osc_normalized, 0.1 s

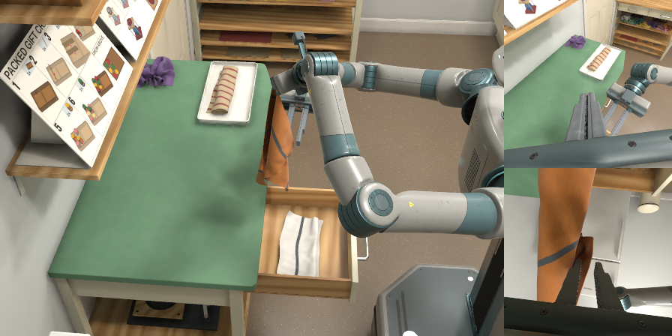R 623 -51 1060, 13 96 -25, -99 13 0, 24. L 669 -52 1252, 40 -65 -65, -81 -58 8, 2. Base. Camera 607 1267 2195, 7 -72 -69, -100 -9 -2

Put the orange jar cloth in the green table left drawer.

[-0.005, -0.001, -0.037, -0.001, -0.002, -0.066, 0.63, 0.000, 0.000, 0.000, 0.000, 0.000, 0.000, 1.00, 0.000, 0.000, 0.000]
